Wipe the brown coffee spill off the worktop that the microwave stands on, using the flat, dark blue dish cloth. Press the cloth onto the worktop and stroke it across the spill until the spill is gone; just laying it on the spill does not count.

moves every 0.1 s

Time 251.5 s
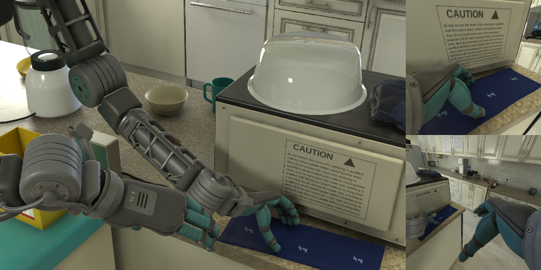C530 R489630403519588544597489478096t515488623i521606624m504606625r487607622e368612381 L544694473550584481443516419071t517496625i521410625m504410625r488409622e443620516

Lt498501500
hold
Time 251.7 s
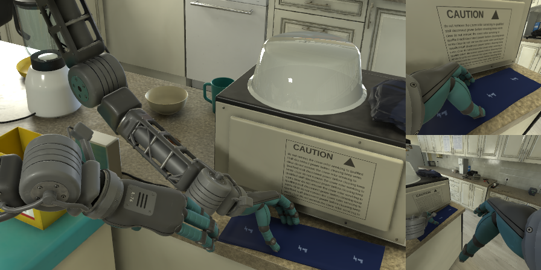C530 R489631403519588544597489478096t515488623i521606624m504606625r487607622e368612381 L544694473550584481443516419071t516497625i521410625m504410625r488409622e443621516

hold
hold
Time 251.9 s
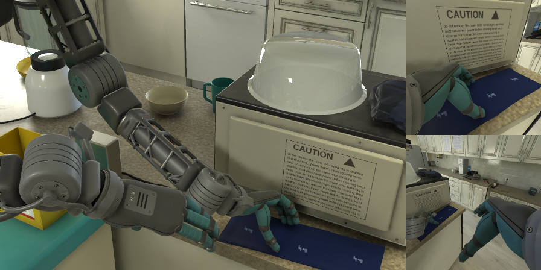C530 R489631403519588544597489478096t515488623i521606624m504606625r487607622e368612381 L544693473550584481443516419072t516497625i521410625m504410625r488409622e443620516

hold
Lt498500499
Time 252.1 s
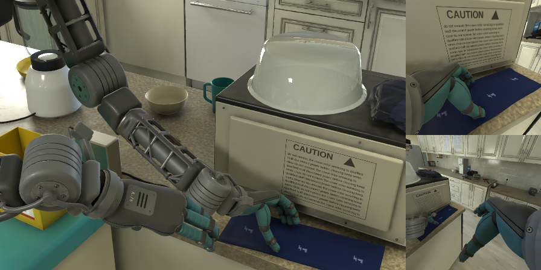C530 R489630403519588544597489478096t515488623i521606624m504606625r487607622e368612381 L544693473550584481443516419071t516497625i521410625m504410625r488409622e443620516

L499502500
L499504500
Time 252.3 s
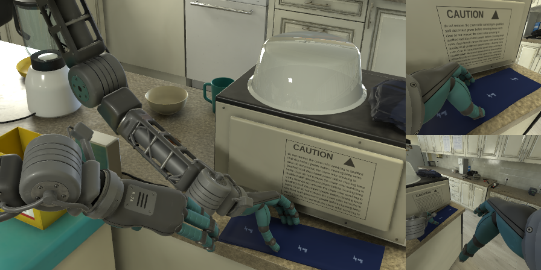C530 R489630402519588544597489478096t515488623i521606624m504606625r487607622e368612381 L544694473550584481443516419071t516496624i521410625m504410625r488409622e443620516

hold
hold
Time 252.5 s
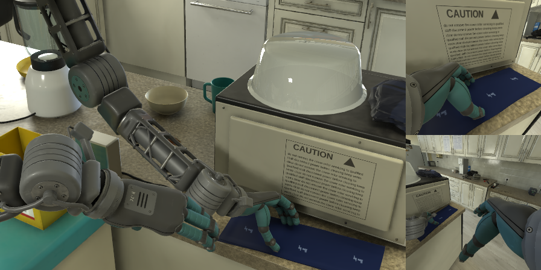C530 R489630403519588544597489478096t515488623i521606624m504606625r487607622e368612381 L544694473550584481443515419071t516496624i521410625m504410625r488409622e443620516

Lt498493500i500506500m500505500r500505500
Lt499493500
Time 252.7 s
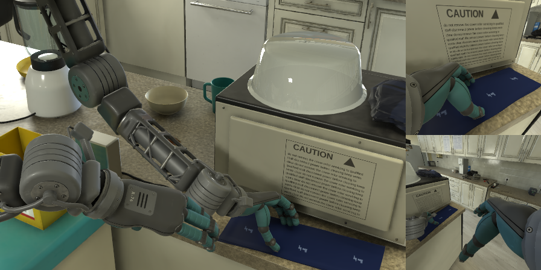C530 R489630402519588544597489478096t515488623i521606624m504606625r487607622e368612381 L544694473550584481443515419066t516494624i521413625m504412625r488412622e443620516

L500503501502500499500t499493500i500506500m500505500r500505500
L500502501t499494500i500506500m500505500r500505500
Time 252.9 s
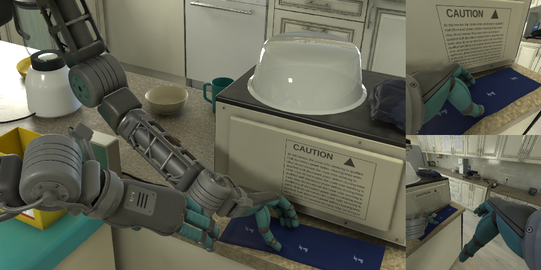C530 R489630402519588544597489478096t515488623i521606624m504606625r487607622e368612381 L544694473551584481443516419059t517490624i521417625m504415625r488414622e443620516

L499502501502500499500t498495500i500505500m500505500r500505500
L499503501502500499500t498495500i500505500m500505500r500505500
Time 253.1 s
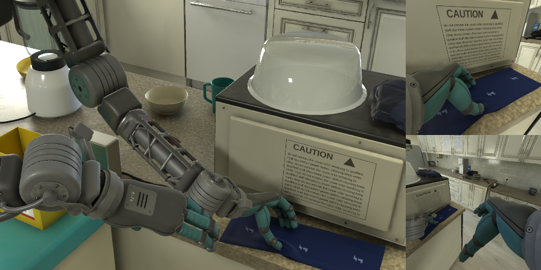C530 R489630402519588544597489478096t515488623i521606624m504606625r487607622e368612381 L544694473551584482443517420052t518487624i521420625m504419625r488418622e443620516

L500503500502500499500i500505500m500505500r500505500
L500503500502500499500t497496501i500505500m500505500r500505500
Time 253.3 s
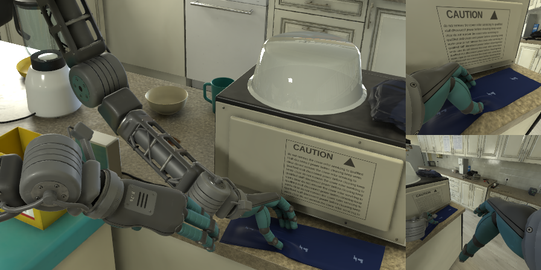C530 R489630403519588544597489478096t515488623i521606624m504606625r487607622e368612381 L544694473552584483443519420047t518485624i521423625m504422625r488420622e444620515

L499503500503500499500t497497501i500504500m500505500r500505500
L498503501503500498500t497497500i500505500m500505500r500505500
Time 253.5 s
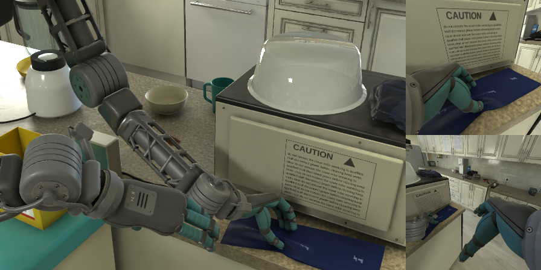C530 R489630402519588544597489478096t515488623i521606624m504606625r487607622e368612381 L544694473552584484443520420042t518483624i521425625m504424625r488422622e444620515

L499504501503500498500t497497500i500504500m500505500r500505500
L499504502503499498500t497497500i500504500m500505500r500505500
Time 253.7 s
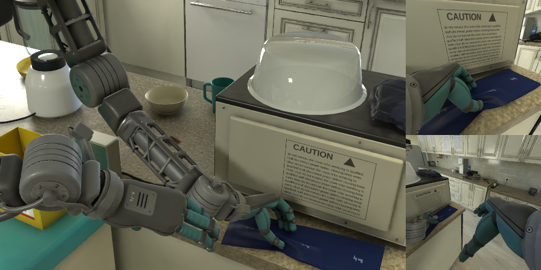C530 R489630403519588544597489478096t515488623i521606624m504606625r487607622e368612381 L544694473554583485443522421036t519480624i521429625m504428625r488426622e444620514

L499504502503499499500t496497500i500504500m500505500r500505500
L498503501503500499500t496497500i500504500m500505500r500505500
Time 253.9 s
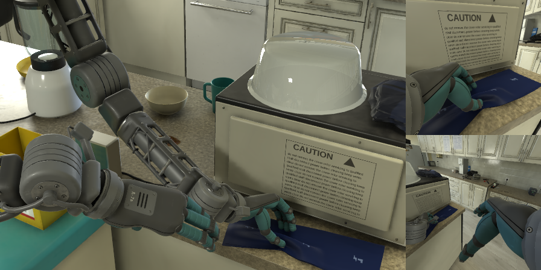C530 R489630402519588544597489478096t515488623i521606624m504606625r487607622e368612381 L544694473555583487444524421031t519477624i521431625m504431625r488428622e445619514

Lt496497500i500504500m500505500r500505500
L498504501502500499500t496497500i500504500m500505500r499505500
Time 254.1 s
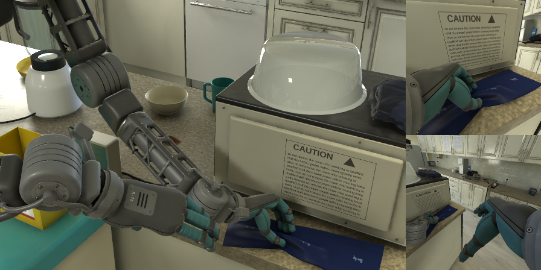C530 R489630403519588544597489478096t515488623i521606624m504606625r487607622e368612381 L544694473555583488444526421025t518475624i521434625m504434625r488430622e445619513

L499504501502500499500t497497500i500504500m500505500r499506500
L498504500502500499500t497497500i500504500m500505500
